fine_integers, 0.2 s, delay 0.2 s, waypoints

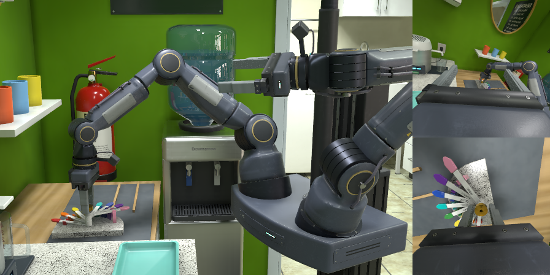R 570 -295 89, 0 0 -100, 50 86 0, 37. L 356 160 500, 69 -72 -7, -68 -68 29, 110. Base. Camera 834 985 600, -44 -87 -24, -89 45 0
56959,-29514,8910,8203,30281,-44,3694,35604,16007,49968,18280,-4757,15019,11000,0,0,0

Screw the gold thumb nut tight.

56925,-29623,8859,-5220,30938,9,3694,35577,15996,49965,18276,-4760,15029,11000,37,-66,4
